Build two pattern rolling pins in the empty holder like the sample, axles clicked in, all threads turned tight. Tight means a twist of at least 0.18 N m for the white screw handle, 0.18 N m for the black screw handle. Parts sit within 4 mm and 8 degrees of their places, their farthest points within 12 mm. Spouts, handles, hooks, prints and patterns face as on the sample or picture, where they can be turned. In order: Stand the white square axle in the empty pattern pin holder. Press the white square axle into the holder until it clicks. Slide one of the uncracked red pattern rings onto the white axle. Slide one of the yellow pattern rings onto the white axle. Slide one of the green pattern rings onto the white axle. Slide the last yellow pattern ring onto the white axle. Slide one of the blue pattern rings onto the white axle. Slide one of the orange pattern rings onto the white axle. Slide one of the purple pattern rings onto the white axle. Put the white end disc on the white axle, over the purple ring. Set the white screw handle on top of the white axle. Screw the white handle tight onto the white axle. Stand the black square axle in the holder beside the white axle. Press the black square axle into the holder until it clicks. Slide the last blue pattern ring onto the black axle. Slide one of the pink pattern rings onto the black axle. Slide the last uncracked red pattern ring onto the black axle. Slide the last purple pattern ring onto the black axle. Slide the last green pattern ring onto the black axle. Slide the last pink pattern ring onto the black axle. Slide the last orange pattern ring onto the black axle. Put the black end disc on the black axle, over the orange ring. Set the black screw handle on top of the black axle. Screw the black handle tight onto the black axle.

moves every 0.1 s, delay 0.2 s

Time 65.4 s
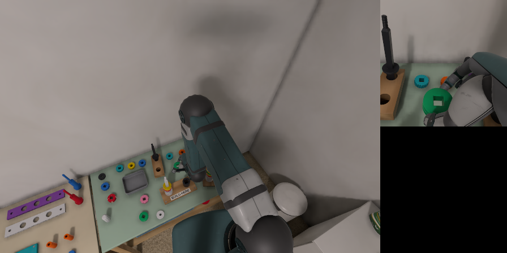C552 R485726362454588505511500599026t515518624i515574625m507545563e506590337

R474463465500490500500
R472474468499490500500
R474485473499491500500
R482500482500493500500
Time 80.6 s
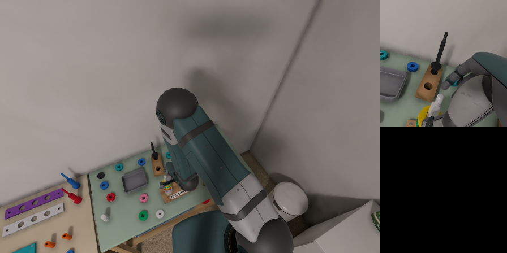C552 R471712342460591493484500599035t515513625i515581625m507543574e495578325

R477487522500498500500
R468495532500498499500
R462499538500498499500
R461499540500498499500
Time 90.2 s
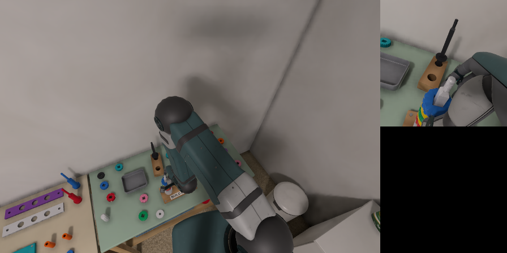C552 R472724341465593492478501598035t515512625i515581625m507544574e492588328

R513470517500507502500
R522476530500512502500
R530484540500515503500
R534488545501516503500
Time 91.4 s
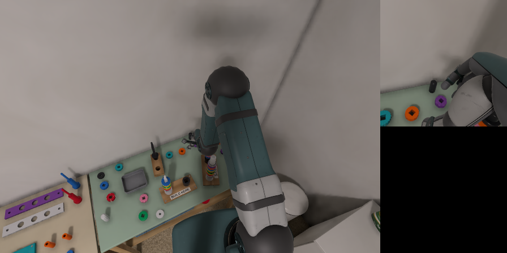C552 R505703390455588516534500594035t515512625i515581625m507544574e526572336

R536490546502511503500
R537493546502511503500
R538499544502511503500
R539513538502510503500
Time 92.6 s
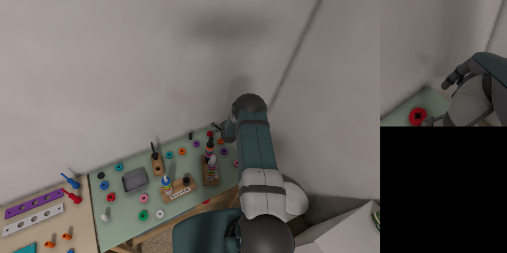C552 R545733426456581540568500574035t515512625i515581625m507544574e548611349

R518547496502504501500
R513534497501503501500
R509521498
R505510499500501500500
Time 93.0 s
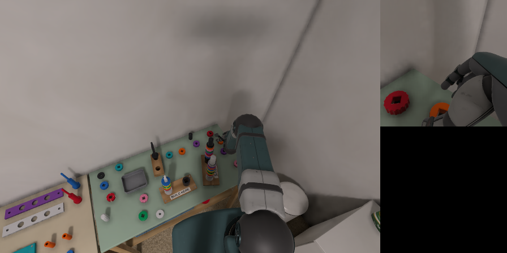C552 R552753425457579544572500569035t515512625i515581625m507544574e551631348

hold
hold
hold
R500507500
R500513500
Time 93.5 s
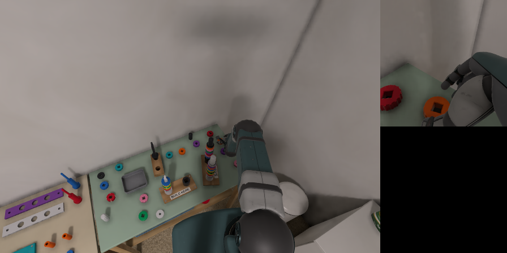C552 R553755425458579545573501569035t515512625i515581625m507544574e552634347

R500513500
R500510500
R500506500
hold
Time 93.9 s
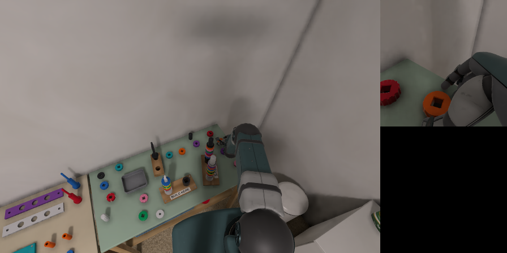C552 R553760425458579544573501569035t515512625i515581625m507544574e552640346

hold
Rt500505500i500495500
hold
Ri500495500
Rt500504500i500495500
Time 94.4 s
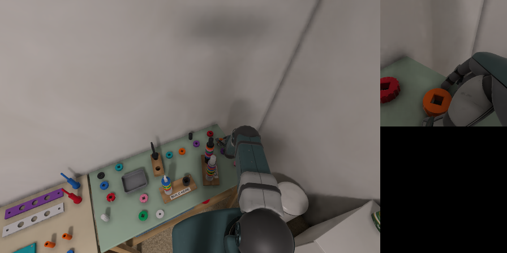C552 R553761426458579544573501569032t515514625i515579625m507544574e552640346

Rt500504500
Rt500501500i500499500
Rt500505499i500495499m500500499
Rt501509498i501491498m500500497
Rt500510498i501490498
Rt500511498i501489498m500500497
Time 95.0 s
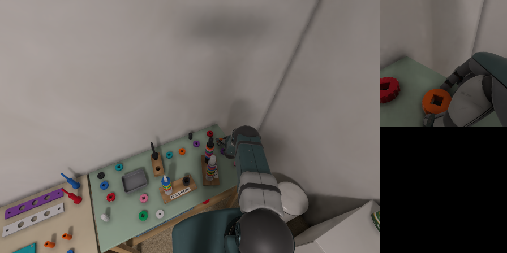C552 R553761426458579544573501569027t515518625i515575625m507544573e552640346

Rm500500497
Rt501511499m500500497
Rm500500497
hold
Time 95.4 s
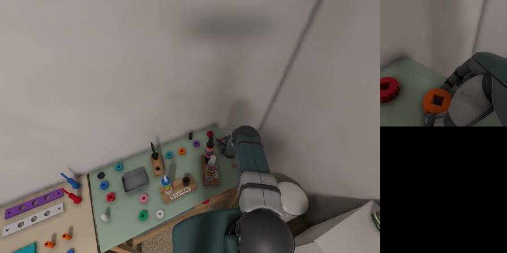C552 R553761426458579544573501569026t515518624i515574625m507544568e552640346

R500500500498497497500m500500497
R499499501494493493500
R498498503490488488500m500500497
R498498504487483485500
R498498503487480483500
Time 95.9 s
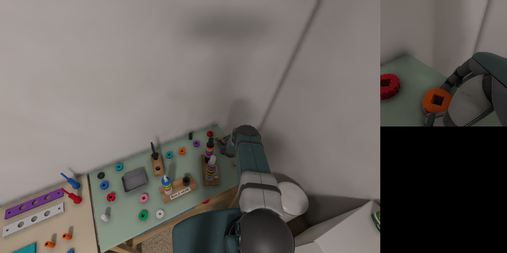C552 R553761426461584537568500574026t515518625i515574625m507544565e552638347

R498498503489479483500m500501499
R499499502492482487500
R499500501495487491500
R499500501498493495500
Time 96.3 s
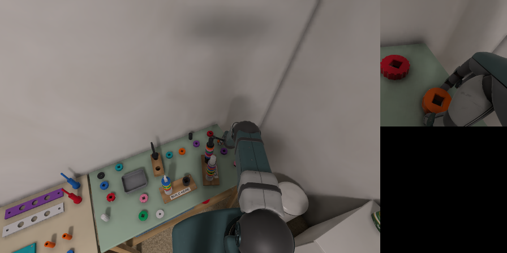C552 R553760426477597512543500590026t516518625i515574625m507545563e551635347

R500501500499497498500
hold
Rt499508499i501492499
Rt500503500i501497500
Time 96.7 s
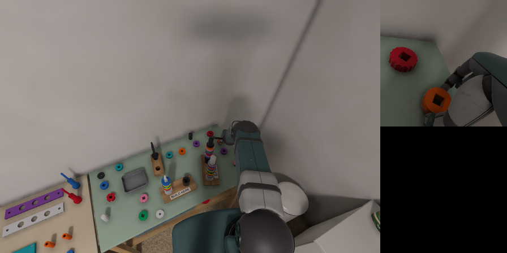C552 R553760426483598506534500594026t516518625i515574625m507545563e550635347

Rt500499500i500501500
Rt501497500i500503500
Rt500495500i499505500
Rt500495500i500506500m500499505
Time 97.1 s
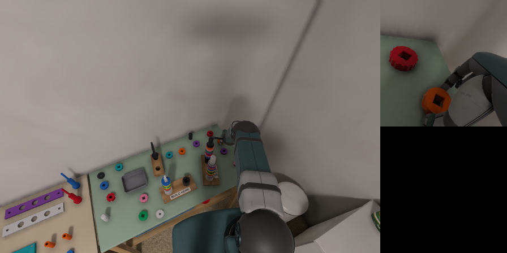C552 R553761426483598506534500594028t515517625i515575625m507545563e550635347

Ri500503500m500498507
Rt500499500m500498508
R500499500500501501500m500500506
R500499499501504503500
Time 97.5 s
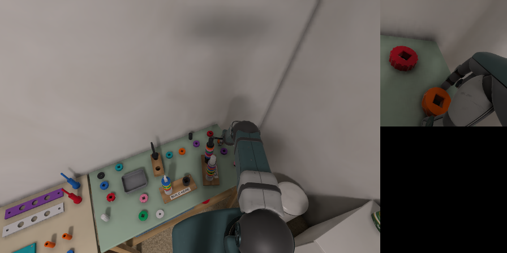C552 R553761426483598506534500594035t515512625i515581625m507543569e550635347

R501500499503508506500m500501502
R502501498506514511500
R502501498508519514500
R502501498507516513500
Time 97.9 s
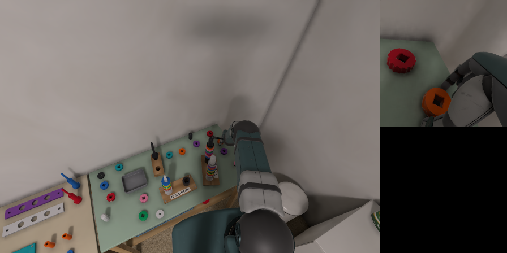C552 R553760426477597511543500590035t515512625i515580625m507544573e551635347

R501501498505510508500t500505500i501495500m500500501
R501501499503505504500
Ri500495500
Rt500504499i500496500
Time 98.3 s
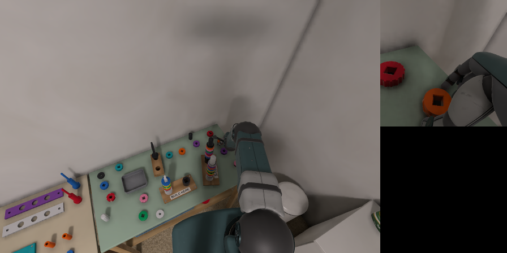C552 R553761426465590526560500580032t515514625i515578625m507544574e552637347

Rt500500499i500499500
Rt500504500i500497500m500500499
Rt500508499i501493499m500500497
Rt500511499i501490499
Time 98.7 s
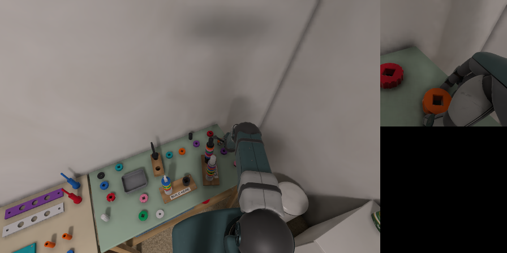C552 R553761426465590526561500579028t515516624i515575625m507544574e552637347

R500498500m500500497
R499493500t501511498i501489498m500500497
R499486500m500500497
R496473500500499500500m500500497
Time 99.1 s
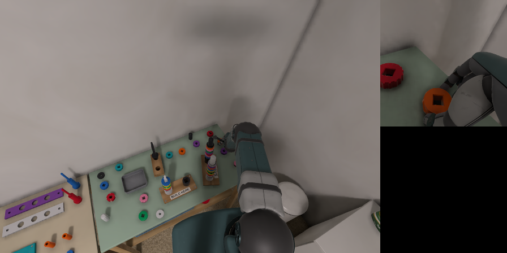C552 R553760426465590526561500579026t515518624i515574625m507544571e552635347

R492460501500498500500m500500497
R484454501500497500500
R477452502500496500500m500500497
R473451502500495500500
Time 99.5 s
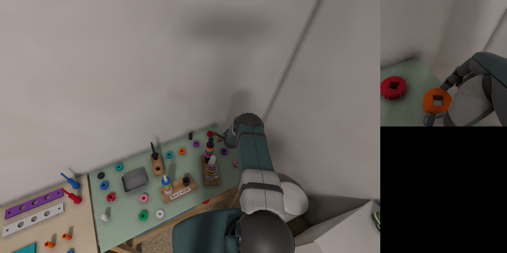C552 R550746426465590526559500580026t515518624i515574625m507544567e550619349

R471452500499495500500m500500497
R469454495499495500500
R466457488500494500500
R464464479500494500500m500501499
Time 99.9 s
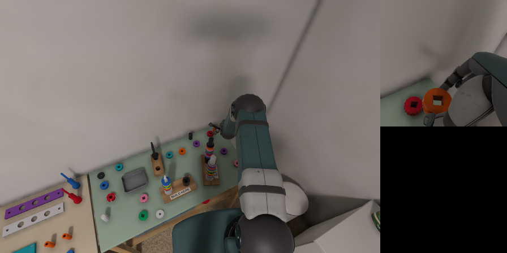C552 R539725426463590524553500585026t516518624i515574625m507544564e544598348

R463471471499493500500
R463480464499493500500
R464487459500493500500
R465492457500493500500
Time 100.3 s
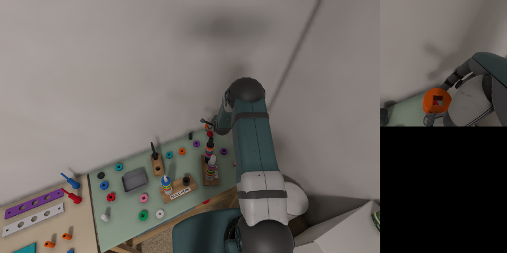C552 R524710415461590520545500589026t516518624i515574625m507545563e536582342

R465494456500492500500
R466494455499492500500
R466494455499491500500
R466494455500491500500
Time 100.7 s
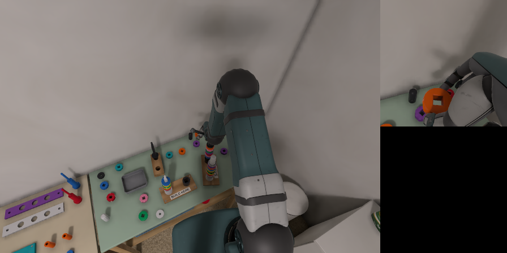C552 R510706396459590515534499594026t516518624i515574625m507545562e527575337

R465495455500490501500
R465494455499490501500
R466494455499489500500
R466494455500488500500
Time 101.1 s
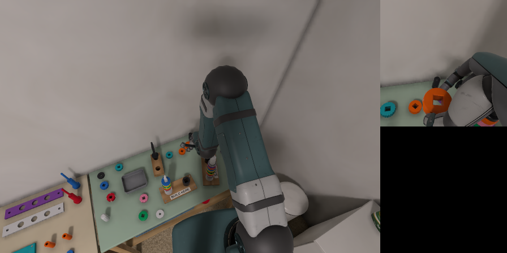C552 R496704376457590509521500598026t516518624i515574625m507545562e518570332

R466494455500487500500
R465494455499487500500
R467495457499487501500
R473501464500489501500
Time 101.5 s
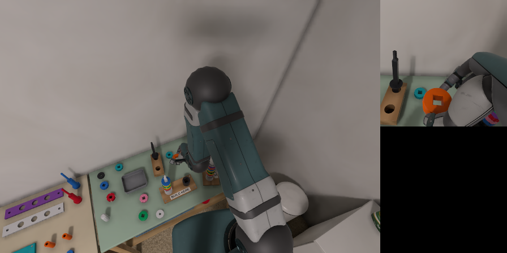C552 R482701356457590501502500600026t516518624i515574625m507545562e507566324

R479508473500492501500
R487513485499495500500
R494513494
R498508498
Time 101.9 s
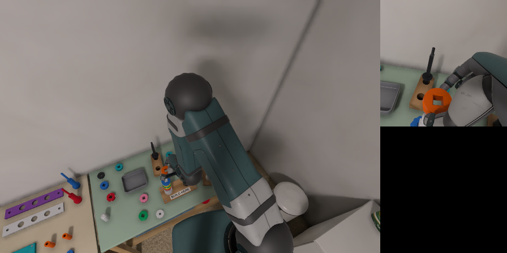C552 R473702342457590495488500599026t516518624i515574625m507545562e498569321

R499503499500500501500
hold
hold
R501506501500501501500
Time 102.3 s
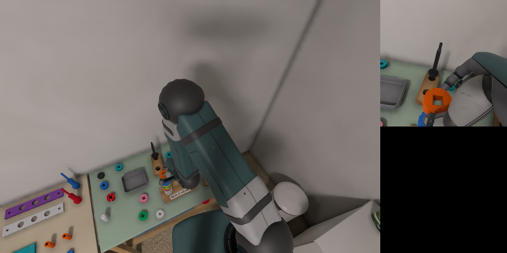C552 R472706341456590494487500599026t516518624i515574625m507545562e497572322

R501514501500502502500
R501521501
R500525501
R500525500
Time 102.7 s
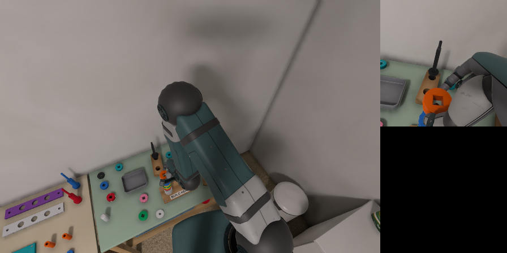C552 R472710341455589495489500599026t516518624i515574625m507545562e495578325

R501522500
R501515500
R500507500t500508499i500492499
Rt500503500i500497500
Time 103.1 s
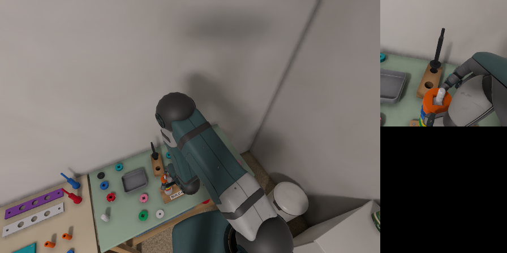C552 R472720341455589495489500599026t516518624i515574625m507545562e492588328

Rt500499500i500501500
Rt500497500i501503500
Rt500495500i500505500
Rt500495500i500506500m500499505
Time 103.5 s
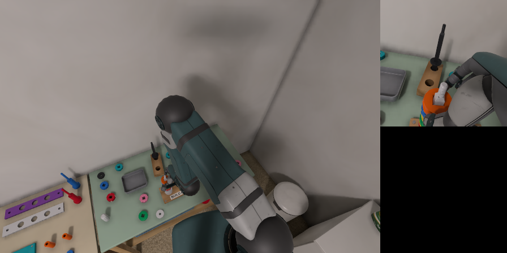C552 R472721341455589495489500599029t515517624i515576625m507545562e492589328

Rt500497500i500504500m500499506
Rm500500506
Rm500500506
Rm500500506
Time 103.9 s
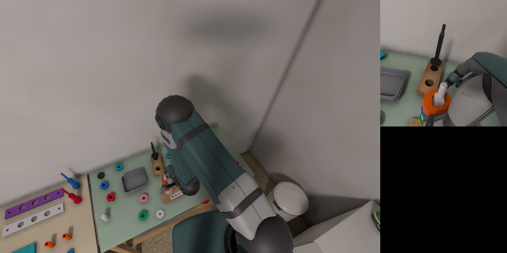C552 R472721341455589495489500599036t515512624i515581625m507544568e492589328

hold
hold
R501493501
R501485502
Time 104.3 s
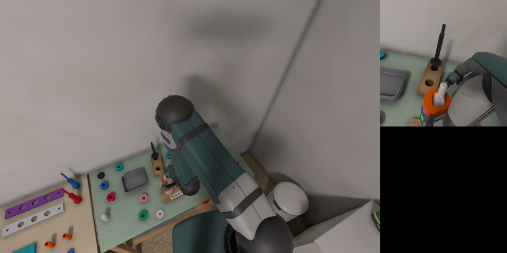C552 R472721341455589495489500599036t515512624i515581625m507544574e492589328

R505476507499501498500
R509470516498502496500t500494500i500506500
R517475529496504493500t500482500i500518500
R524485541494506491500
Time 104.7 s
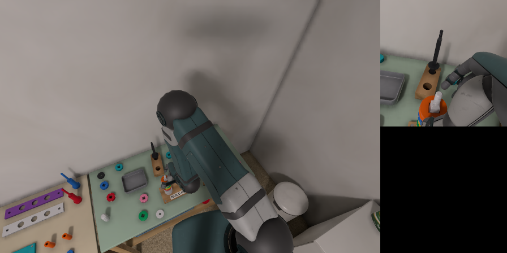C552 R473713344457590495490501600036t515512624i515582625m507544574e498577326

R527499547493506490500
R528511548493504490500
R527521546493503491500
R527528544493503492500
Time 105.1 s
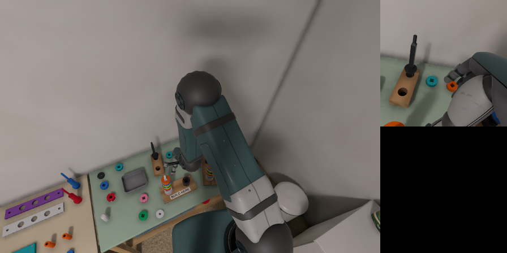C552 R483709361468594489499511599062t515494624i515599625m507544574e510571329

R527530543493503493500
R527531543492502494500
R527531543492501494500
R527531543492500495500
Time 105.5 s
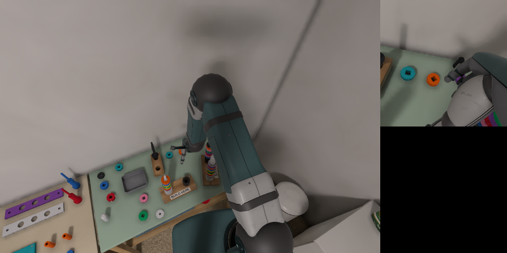C552 R494721380478595479505522597063t515494624i515599625m507544574e517583339

R527531542492500495500
R526530542492500496500
R524528540493500497500
R522525535494499497500
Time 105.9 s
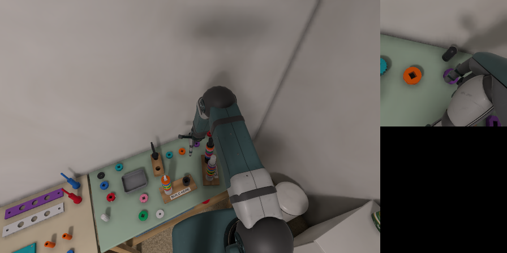C552 R505735398486593466507535593063t515494624i515599625m507544574e524603347

R516518525496499498500
R510510516498499499500
R504504508
hold
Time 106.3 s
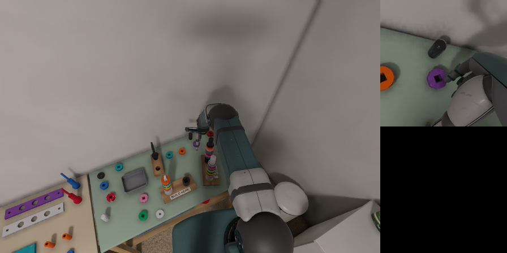C552 R513745410490590458508543590063t515494624i515599625m507544574e529620349

hold
hold
R497506498
R493512495500499500500
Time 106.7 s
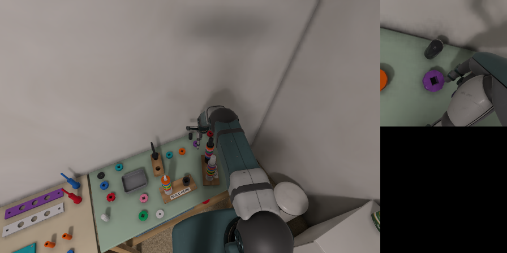C552 R514746412491590458508543590063t515494624i515599625m507544574e529621349

R492515494
R494515496500499500500
R497511498
R499506499
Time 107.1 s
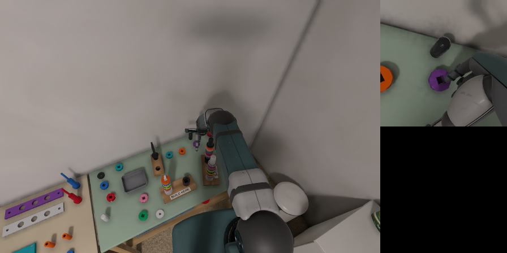C552 R511751410491590458506543590063t515494624i515599625m507544574e527626348

R500502500
hold
hold
hold
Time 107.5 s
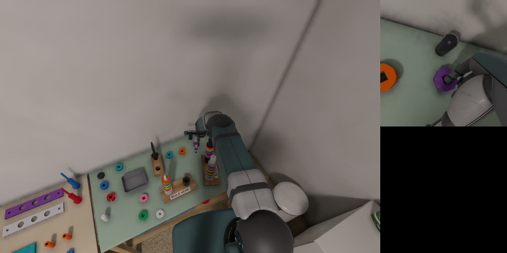C552 R511753410491590458506543590063t515494624i515599625m507544574e527627348

R497500494500499500500
R494500487500498500500
R491499481500497500500
R489499477500497500500
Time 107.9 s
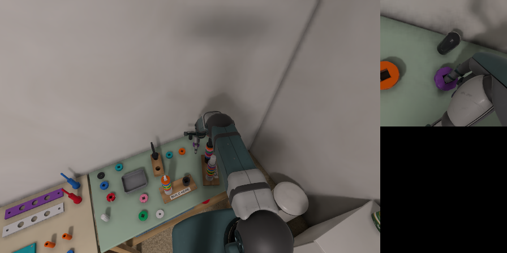C552 R509753406492590457504543590063t515494624i515599625m507544574e526625348

R487500476500497500500
R487500476500497500500
R488500476500496500500
R488500475500496500500
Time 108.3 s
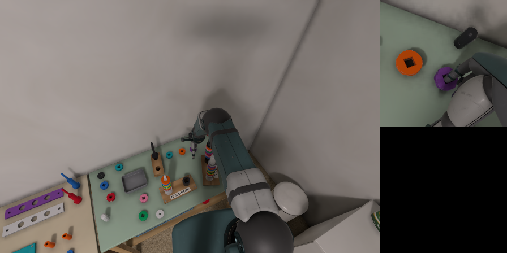C552 R504753395494590458500543590063t515494624i515599625m507544574e522618348

R488500475499496500500
R487500475499496500500
R488500476500496500500
R488500476500496500500
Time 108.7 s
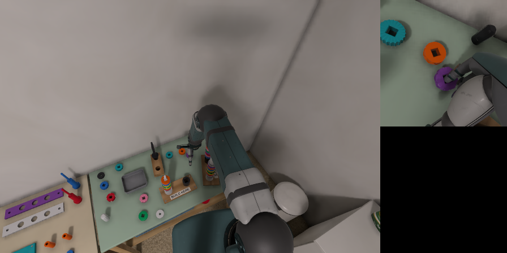C552 R500753386496590457495543590063t515494624i515599625m507544574e517614346

R487500478500496500500
R487500481500496500500
R491500488
R495500495499499500500
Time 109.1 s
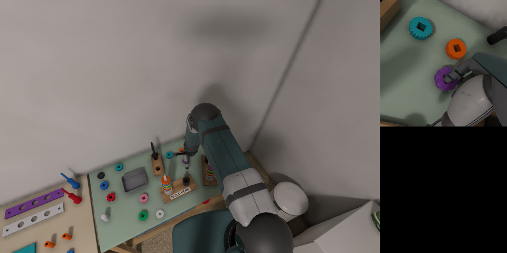C552 R494753376499590457489542590063t515494624i515599625m507544574e512611345

hold
hold
hold
R500492499
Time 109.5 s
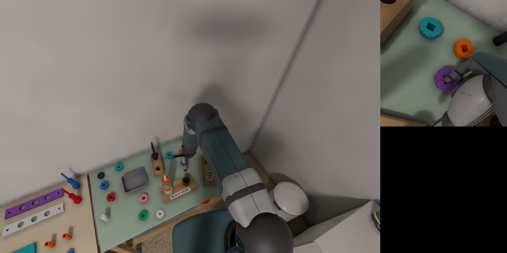C552 R493753375500590457488543590063t515494624i515599625m507544574e511611344

R500485500501498500500t500507500i500494500
R499480504505493500500t500513500i500488500
R498480506510488500500t500512500i500489500
R497492510516482500500t500512500i500490500
